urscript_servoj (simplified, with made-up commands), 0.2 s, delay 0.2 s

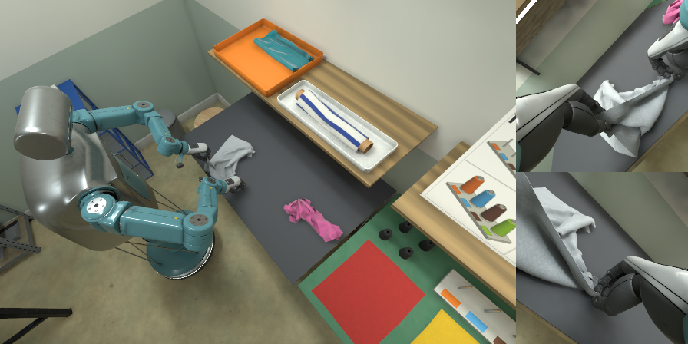R joints 86 51 -119 113 21 -54 96, 478 -232 14, 1 0 -100, 100 0 1, 8, tips 16 37 123, 21 58 124, 4 61 124. L joints 70 10 -87 107 23 -94 86, 450 -41 103, 6 -1 -100, -99 9 -6, 0, tips 14 -43 124, 22 -54 126, 4 -48 126. Torso joints 299. Base. Camera 367 -798 1073, 21 47 -86, 79 -59 -13
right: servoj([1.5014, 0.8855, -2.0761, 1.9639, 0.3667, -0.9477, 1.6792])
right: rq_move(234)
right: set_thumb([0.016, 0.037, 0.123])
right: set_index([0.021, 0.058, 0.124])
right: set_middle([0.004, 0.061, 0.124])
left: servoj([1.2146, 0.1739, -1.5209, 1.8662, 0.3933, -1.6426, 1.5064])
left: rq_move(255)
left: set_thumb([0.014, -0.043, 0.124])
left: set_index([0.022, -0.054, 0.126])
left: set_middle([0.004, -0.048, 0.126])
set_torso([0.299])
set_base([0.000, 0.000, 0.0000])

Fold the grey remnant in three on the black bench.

right: servoj([1.4992, 0.8775, -2.0740, 1.9447, 0.3723, -0.9371, 1.6741])
right: rq_move(255)
right: set_thumb([0.020, 0.067, 0.109])
right: set_index([0.020, 0.038, 0.115])
right: set_middle([0.005, 0.051, 0.120])
left: servoj([1.2146, 0.1737, -1.5204, 1.8646, 0.3942, -1.6418, 1.5058])
left: set_thumb([0.020, -0.079, 0.105])
left: set_index([0.019, -0.027, 0.113])
left: set_middle([0.005, -0.035, 0.118])
set_base([0.000, 0.000, 0.0003])
